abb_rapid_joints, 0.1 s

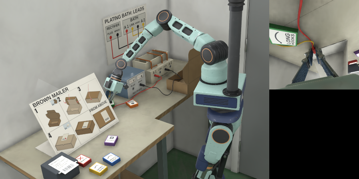R joints 33 68 48 94 -34 21 -46, 626 134 26, 26 48 -84, -89 45 -1, 13. Torso joints 438. Base. Camera -263 1684 993, 37 -82 -43, -93 -37 -8
MoveAbsJ [33.3,68.1,48.0,94.2,-34.3,20.7,-46.1], vmax, fine, tool0;
g_MoveTo 12.7;
Set_torso [438.1];
Set_base [0.0,0.0,0.0];

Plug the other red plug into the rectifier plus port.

MoveAbsJ [33.4,67.9,48.1,94.3,-34.3,20.8,-46.1], vmax, fine, tool0;
g_MoveTo 0.0;
Set_base [0.2,-0.1,0.0];
